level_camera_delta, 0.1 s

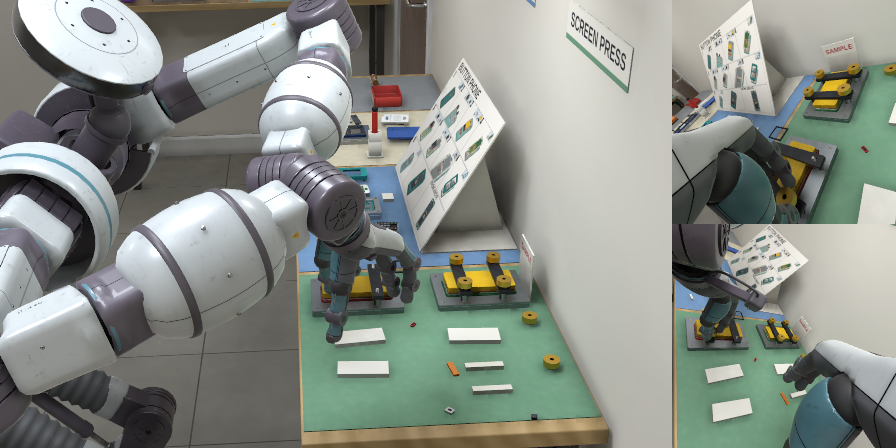R 32 674 1068, -1 100 0, 67 0 74, 119, tips 21 -14 152, 33 130 154, 9 130 154. L -14 769 1320, 0 100 0, -56 0 -83, 17, tips 22 -38 153, 33 -76 154, 9 -74 155. Camera 838, -1 45 89, 100 2 0

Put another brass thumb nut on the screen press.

R500500500t500500500i500500500m500500500 L500502500500500500485t500490498i499505499m500505498
